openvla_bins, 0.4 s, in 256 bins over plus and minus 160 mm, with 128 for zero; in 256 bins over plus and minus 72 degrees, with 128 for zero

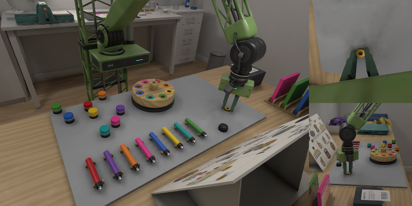R 295 28 750, -6 82 57, -89 -30 33, 21. Base. Camera 442, 6 -82 -57

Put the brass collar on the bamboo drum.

122 114 119 128 128 128 1 128 128 128
